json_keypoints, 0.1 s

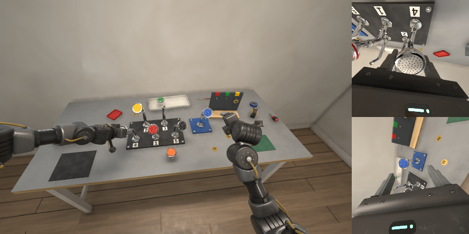R 622 -222 325, 80 0 -60, -52 -49 -70, 87. L 661 331 183, 69 -15 -71, 14 99 -7, 64. Base. Head 3 45. Camera 132 5 836, 71 3 -70, 5 -100 0
{"right": {"points": [525.5, -221.4, 396.9, 649.6, -195.1, 362.7, 594.0, -248.0, 287.9]}, "left": {"points": [577.9, 349.3, 268.0, 666.6, 372.6, 179.9, 654.6, 289.5, 186.1]}, "base": [0.0, 0.0, 0.000], "head": [0.048, 0.778]}

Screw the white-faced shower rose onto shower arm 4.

{"right": {"points": [525.6, -221.7, 396.8, 649.7, -195.4, 362.6, 594.0, -248.2, 287.8]}, "left": {"points": [580.1, 349.3, 270.1, 683.0, 363.1, 197.7, 642.1, 298.9, 172.0]}}
